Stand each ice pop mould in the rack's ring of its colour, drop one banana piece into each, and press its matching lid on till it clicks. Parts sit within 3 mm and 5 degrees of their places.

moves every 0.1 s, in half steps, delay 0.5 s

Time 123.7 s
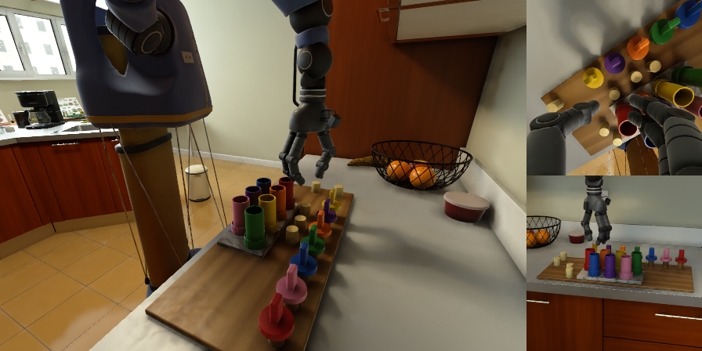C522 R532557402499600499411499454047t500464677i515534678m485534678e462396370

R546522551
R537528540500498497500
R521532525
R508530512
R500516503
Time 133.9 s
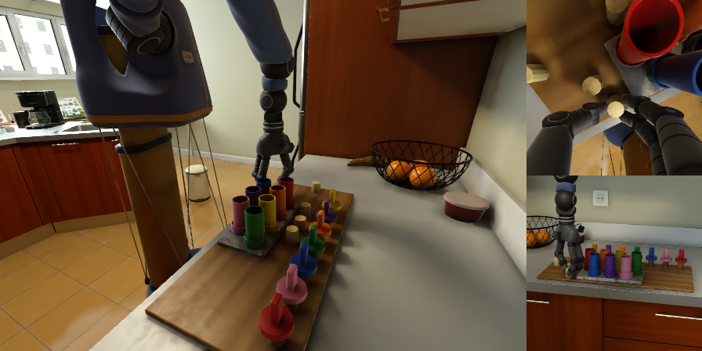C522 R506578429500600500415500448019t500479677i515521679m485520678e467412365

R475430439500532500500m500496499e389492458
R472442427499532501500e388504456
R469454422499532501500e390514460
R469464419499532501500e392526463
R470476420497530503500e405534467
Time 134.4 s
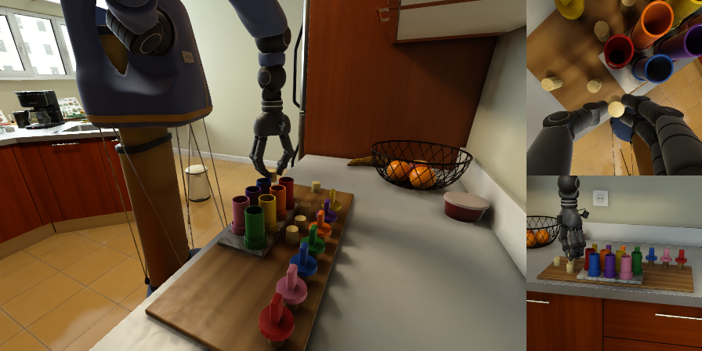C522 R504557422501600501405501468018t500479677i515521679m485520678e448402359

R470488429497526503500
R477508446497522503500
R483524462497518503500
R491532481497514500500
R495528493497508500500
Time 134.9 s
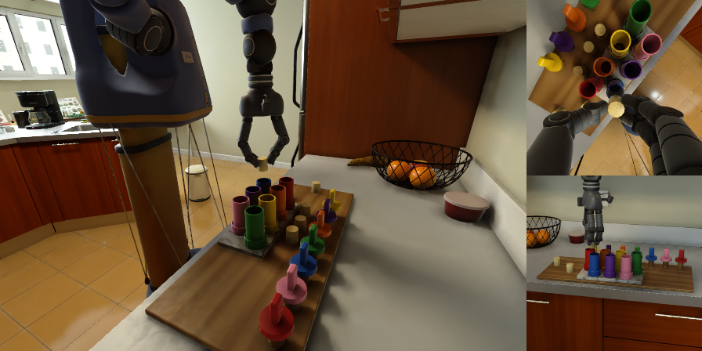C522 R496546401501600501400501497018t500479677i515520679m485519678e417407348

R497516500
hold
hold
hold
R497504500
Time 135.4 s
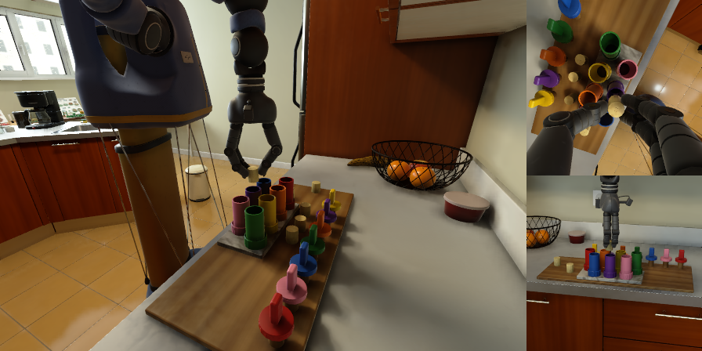C522 R493551392500600501401500512018t500480677i515520679m485519678e410414345

R497510500
R499512501
R499510501
hold
hold
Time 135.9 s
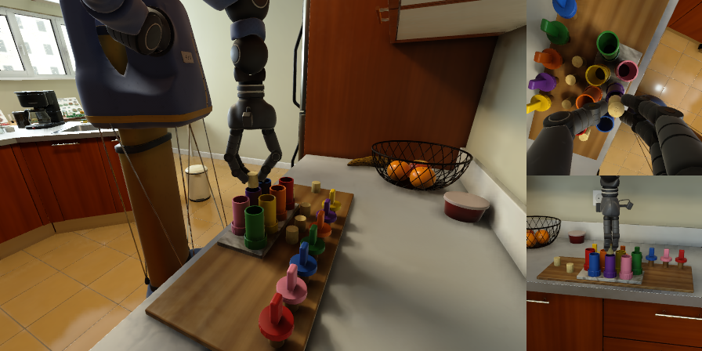C522 R493553392500600500401500513018t500480677i515520679m485519678e411414345

hold
R499500504t500503499i500497499m500498499
R499502504t500499500i500499500m500499500
Rt500498500i500501500m500502500
R499498501t500498500i500503500m500503500
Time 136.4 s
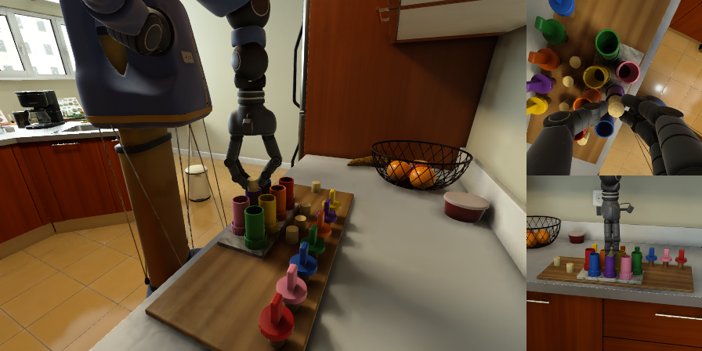C522 R493556391500600500401500513018t500480677i515520679m485519678e412415345

Rt500497500i500504500m500505500
R499494504500502500500t500495500i500506500m500506500
R502476507500504500500i500504500m500504500
R510462512500506500500i500502499
R531468531500508500500
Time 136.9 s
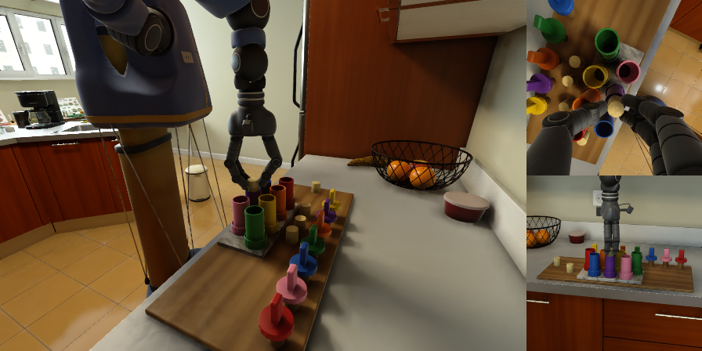C522 R493557391500600500401500513021t500477677i515521679m485520678e412415345

R551484550500512500500
R567500563500514500500
R573512568500516500500
R573516571501516499500
R572514569500516497500
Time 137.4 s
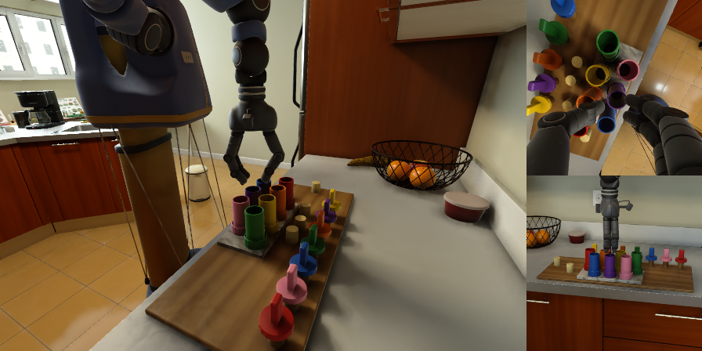C522 R496551394500600500401500517032t500472677i515527678m485526678e416410347

R572512569501516496500
R573512571503516497500e592508542
R572514569501516499500e591514543
R573516568501516499500
R566520564500516497500
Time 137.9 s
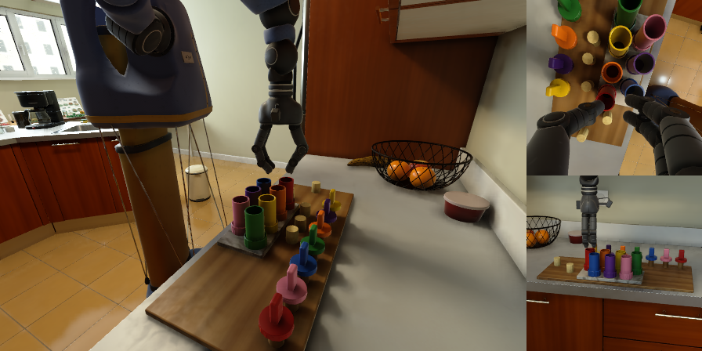C522 R515555412499600499405499531032t500472677i515527678m485526678e448402360

R557526556500514497500
R541534541501512499500
R525540526501510499500
R512538514501506496500
R503530506500504497500
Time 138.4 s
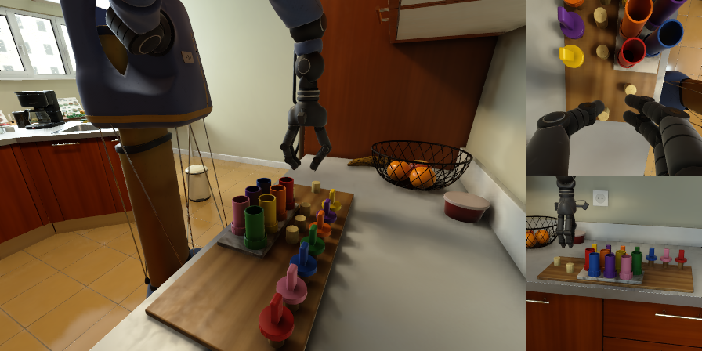C522 R535560430499600499411500545032t500472677i515527678m485526678e474403374

R500516503
hold
R497496503501500499500
hold
hold
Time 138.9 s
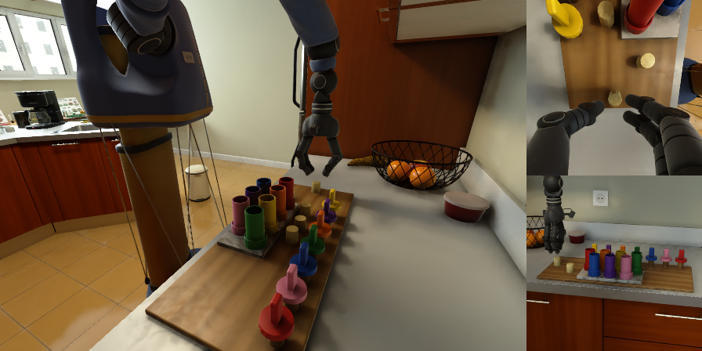C522 R542570436500600500415500552032t500472677i515527678m485526678e485409380

hold
hold
hold
R499498501
hold
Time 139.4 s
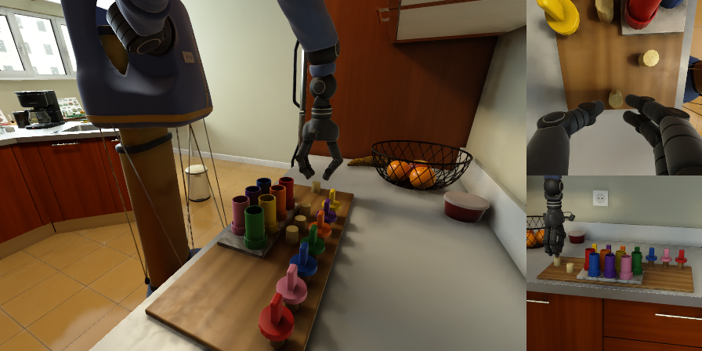C522 R542571436500600500415500552032t500472677i515527678m485526678e485410379

R497498503
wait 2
R499508501
R497520503
R497526503
R499524501e508530494
R499518501e507524495
R497510503e504514498
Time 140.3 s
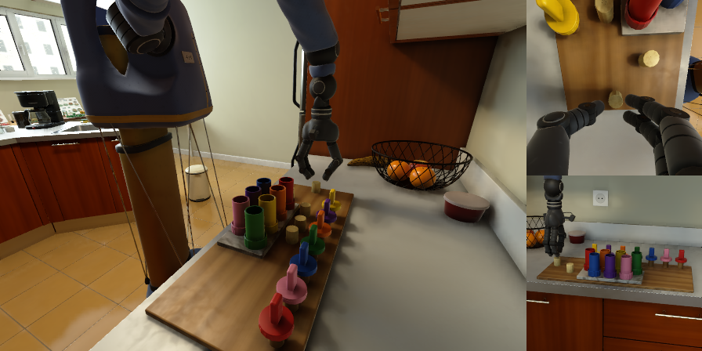C522 R542571436500600500415500552032t500472677i515527678m485526678e485411380

R497502503e503510500
hold
hold
hold
R499500501t500505499i500496500m500496500
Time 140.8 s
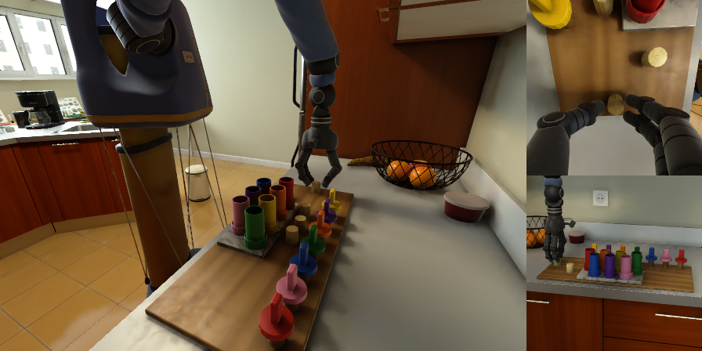C522 R542578436500600500415500552032t500472677i515527678m485526678e488415380

R500502503t500506499i500495500m500495500
Rt500506500m500495500
Rt500505500i500495500m500495500
Rt500499500i500500501m500495500
Rt500499500i500501500m500495500
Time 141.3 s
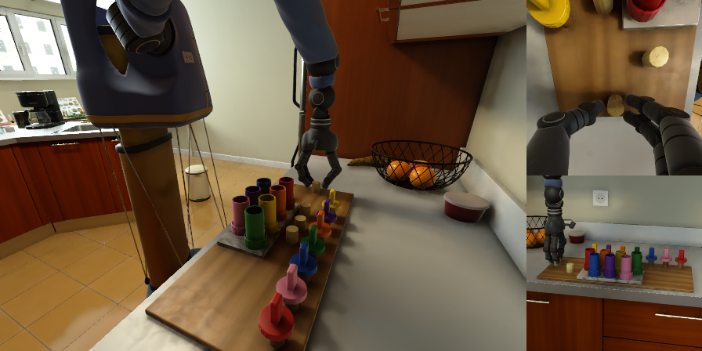C522 R542578436500600500415500552030t500473677i515526678m485526678e488416379

Rt500503499i500498499m500499499
R499494501500502500500t500507498i500495499m500498499
R496476499500506500500t500506498i500497499m500500499
R491454495500512500500t500504499i500497499m500498499
R477440481500520500500
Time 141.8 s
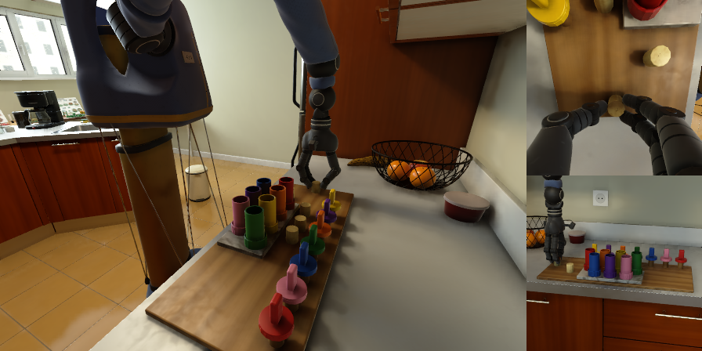C522 R542579436500600500415500552022t500477677i515523679m485519679e488416380

R462436465500528500500m500497499
R450438448500532500500t500504499
R444442440499536501500i500496499e411488443
R442446439499536501500t500505499m500496499
R441448440499536501500
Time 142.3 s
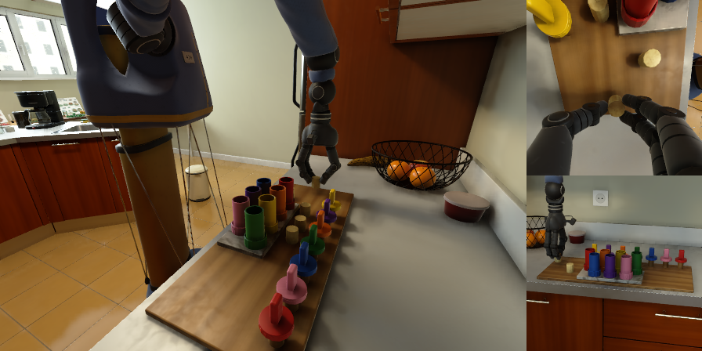C522 R539569433500600500421500562019t500479677i515522678m485519678e482411376

R443450441499534501500
R447454445499532501500
R453470454500528503500
R462488462499524501500
R475508477499516501500
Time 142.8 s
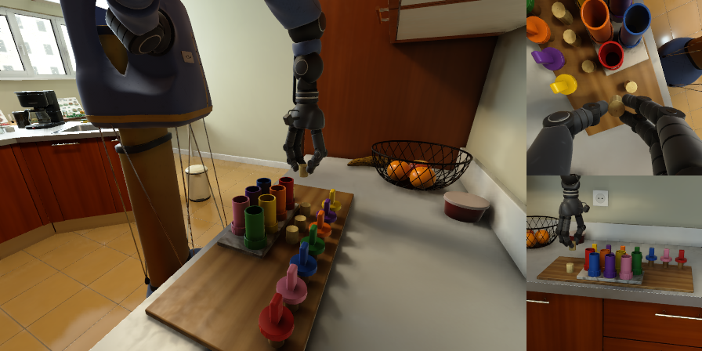C522 R526556418501600500443500582019t500479677i515522678m485519678e456406361

R488522492499510501500
R497516500
R500504503499502501500
hold
hold
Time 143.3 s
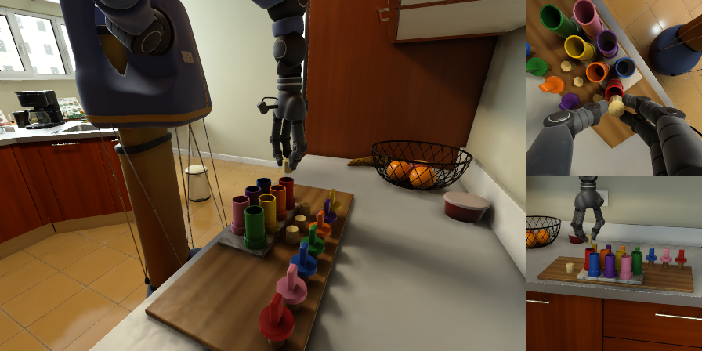C522 R515551406501600501464500593018t500480677i515522678m485519678e438409353

hold
hold
R499504501
R499510501e498516493
R499512501e501520493
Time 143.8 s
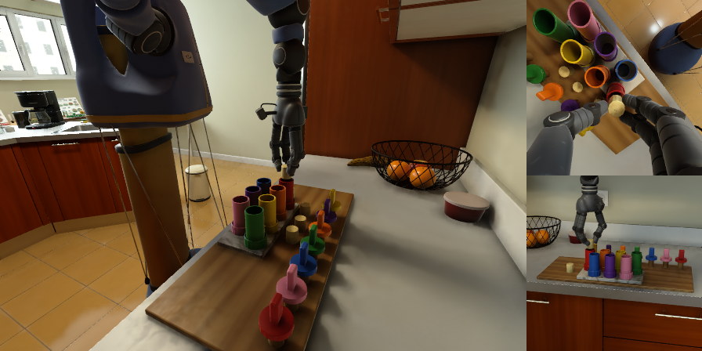C522 R515553405500600500467500594018t500480677i515522678m485519678e439409353

R497510503e501514496
R497504503
hold
hold
hold
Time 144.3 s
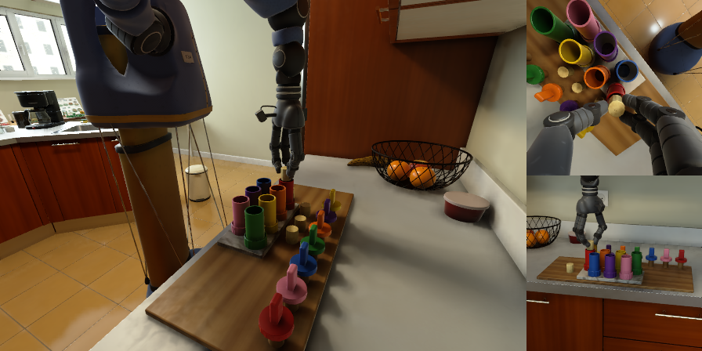C522 R515555405500600500467500594018t500480677i515522678m485519678e440411352

R499500501t500503498m500497499
R499502501t500501500i500499500m500499500
Rt500499500i500501500m500501500
R499498504t500498500i500502500m500502500
Rt500497500i500504500m500504500
R499494504t500496500i500505500m500505500
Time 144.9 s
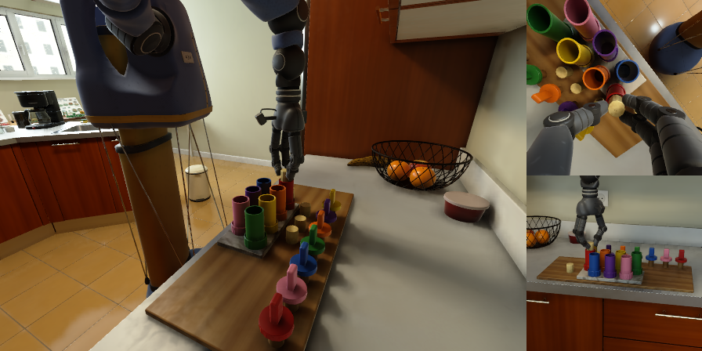C522 R515556405500600500467500594018t500480677i515522678m485519678e440412352

R499480513t500495500m500505500
R502470527i500501500
R510484551
R515510572
R517532576
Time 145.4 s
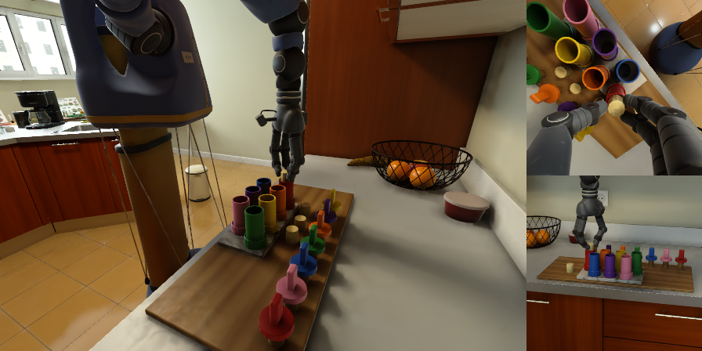C522 R515557405500600500467500594026t500476677i515526678m485523678e440412353

R515546566
R507552542e551534512
R501552523
R496544510
R497532506
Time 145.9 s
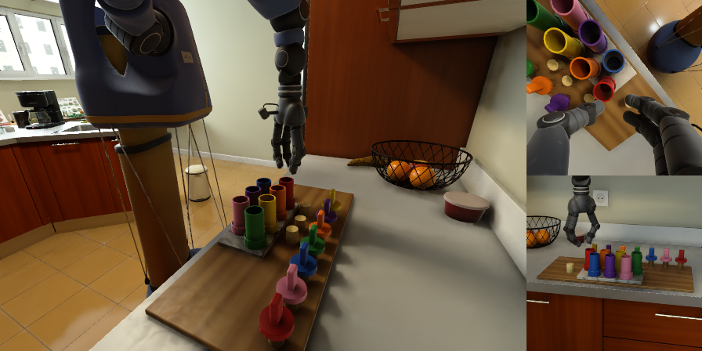C522 R517556417500600500467500594032t500472677i515527678m485526678e454408359

R499516504
hold
hold
hold
R497508503
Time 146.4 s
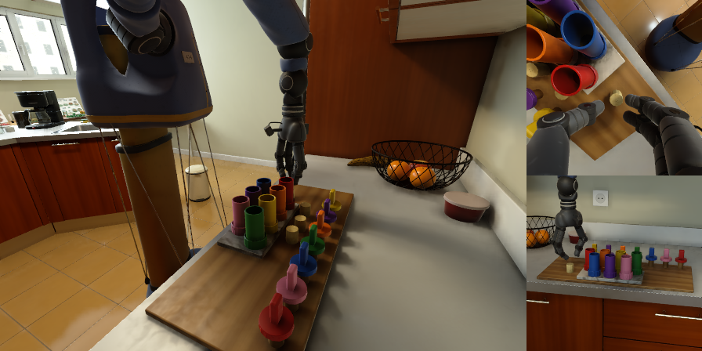C522 R519570425499600500467500594032t500472677i515527678m485526678e465414363

R497520503
R499526501
R499524501
R499516501
R497510503
